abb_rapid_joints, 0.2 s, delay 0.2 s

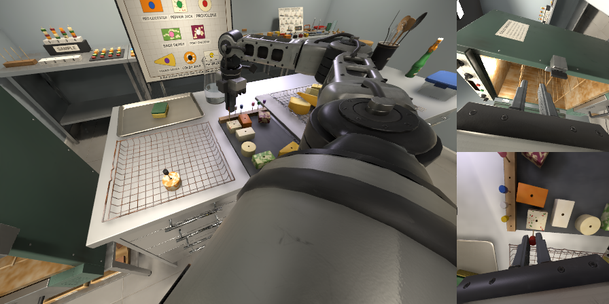R joints 85 83 -84 91 -91 90 112, 397 -495 119, 1 0 -100, -97 25 -1, 13. L joints 7 63 -57 141 124 69 4, 398 215 140, 100 0 0, 0 0 -100, 22. Torso joints 472. Base. Head -54 48. Camera 87 -64 443, 40 -54 -74, -80 -59 0
T_ROB_R: MoveAbsJ [85.0,82.8,-84.0,90.9,-90.9,90.4,112.4], vmax, fine, tool0;
T_ROB_R: g_MoveTo 12.9;
T_ROB_L: MoveAbsJ [6.6,62.9,-56.9,141.3,123.9,69.2,4.5], vmax, fine, tool0;
T_ROB_L: g_MoveTo 22.1;
Set_torso [471.6];
Set_base [0.0,0.0,0.0];
Set_head [-53.5,47.7];

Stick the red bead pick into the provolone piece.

T_ROB_R: MoveAbsJ [83.1,97.3,-82.8,114.4,-88.8,89.4,96.7], vmax, fine, tool0;
T_ROB_R: g_MoveTo 9.7;
Set_base [-0.1,0.0,0.0];
